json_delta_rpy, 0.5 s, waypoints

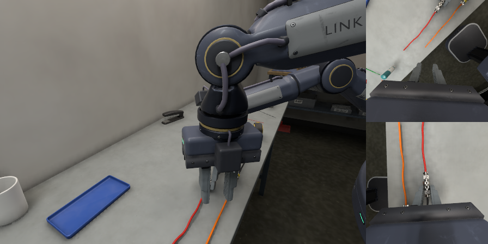R 565 195 870, -3 32 -95, 99 10 0, 17. L 470 380 1031, 0 0 -100, -77 -64 0, 30. Camera 380 627 1275, 49 -78 -40, -85 -53 -2

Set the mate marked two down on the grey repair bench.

{"right": {"position": {"x": 0.0, "y": 0.0, "z": -6.0}, "rotation": {"roll": 0.1, "pitch": -0.2, "yaw": 0.1}, "grip": 0.27}, "left": {"position": {"x": 0.5, "y": -0.1, "z": 0.8}, "rotation": {"roll": 0.0, "pitch": 0.0, "yaw": 0.1}}}
